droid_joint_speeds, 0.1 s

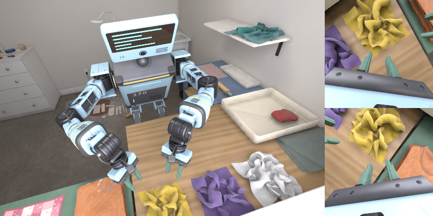R joints 121 30 -78 73 86 -79 -5, 680 -159 855, 24 26 -94, 73 -68 0, 38. L joints 130 8 -94 59 94 -71 5, 683 -1 854, 24 -24 -94, -72 -69 -1, 38. Torso joints 283. Base. Camera 1031 -83 1488, -77 14 -63, 25 96 -8

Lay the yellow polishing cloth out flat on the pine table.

[-0.10, -0.03, 0.00, -0.08, -0.03, 0.08, -0.15, 0.66, -0.06, -0.03, -0.09, 0.03, -0.15, 0.10, 0.44, 0.65, 0.000, 0.004, 0.000, 0.00]
